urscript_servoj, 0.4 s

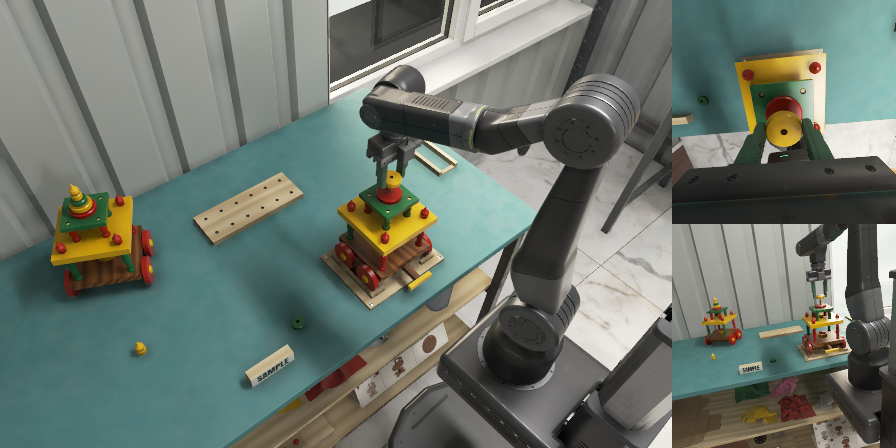R joints -11 14 90 0 76 15, 458 13 298, 0 0 -100, -6 -100 0, 44. Torso joints 446. Base. Camera -104 663 1131, 49 -43 -76, -66 -75 0
servoj([-0.1964, 0.2427, 1.5672, 0.0008, 1.3336, 0.2597])
rq_move(152)
set_torso([0.446])
set_base([0.000, 0.000, 0.0000])

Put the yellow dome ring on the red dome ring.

servoj([-0.1953, 0.2601, 1.6013, 0.0010, 1.2811, 0.2586])
rq_move(166)
set_base([0.000, 0.000, 0.0001])
